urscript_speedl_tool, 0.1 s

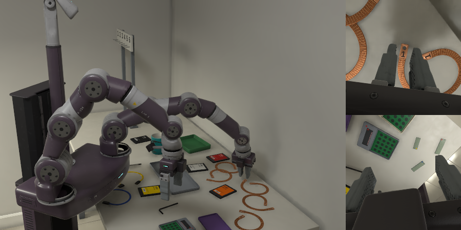R 4 701 1187, 0 100 0, -41 0 -91, 94. L 338 884 1635, 16 95 25, 86 -1 -52, 23. Base. Camera 923, 0 34 94, 100 -1 0

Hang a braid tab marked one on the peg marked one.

speedl(in_tool([0.000, 0.000, 0.000, 0.00, 0.00, 0.00]), a=5) # right
rq_move(0) # right
speedl(in_tool([-0.003, 0.003, 0.025, 0.02, 0.03, 0.05]), a=5) # left
rq_move(193) # left
set_base([0.000, 0.000, 0.00])
